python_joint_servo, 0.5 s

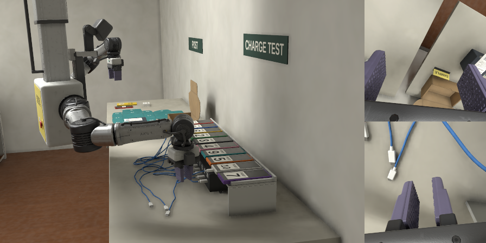R joints 95 101 -90 76 92 -96 60, 280 -763 115, 1 7 -100, 100 9 2, 21. L joints 123 51 -79 124 128 -106 81, 330 207 347, 0 0 -100, 0 100 0, 94. Torso joints 257. Base. Camera -262 -1971 613, 40 89 -23, 91 -42 -3
right.servo_j([1.660, 1.769, -1.568, 1.329, 1.600, -1.671, 1.046])
right.gripper.move(0.021)
left.servo_j([2.138, 0.888, -1.383, 2.159, 2.243, -1.858, 1.408])
left.gripper.move(0.094)
torso.move(0.257)
base.move(0.000, 0.000, 0.000)

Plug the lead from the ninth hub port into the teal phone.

right.servo_j([1.673, 1.856, -1.630, 1.363, 1.622, -1.607, 1.376])
left.servo_j([2.134, 0.890, -1.385, 2.166, 2.238, -1.853, 1.409])
torso.move(0.260)
